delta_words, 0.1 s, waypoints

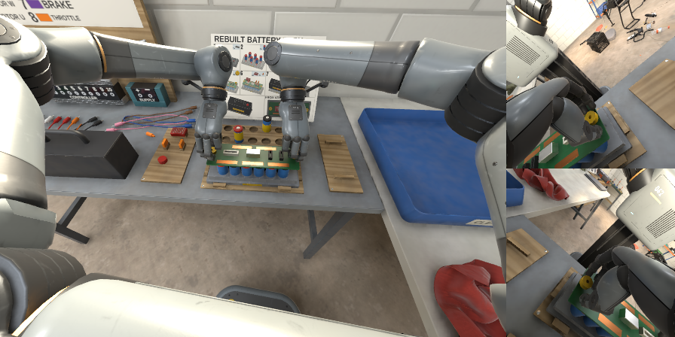R 118 390 372, -1 100 0, 3 0 -100, 23, tips 16 24 123, 26 74 125, 6 53 116, -13 41 62. L -122 392 384, 1 100 -2, 13 1 99, 32, tips 17 -23 123, 26 -72 124, 6 -72 125, -13 -41 62. Base. Head 9 52. Camera 496, 0 79 62, 100 0 0

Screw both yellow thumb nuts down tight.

R right 7 near 6 ccw 1 open 14t500501501i500497500m500532510r500499503 L up 2 near 2 tipaway 0 close 1t500499500i500499500m500502500r500501504 B500500499 E497499
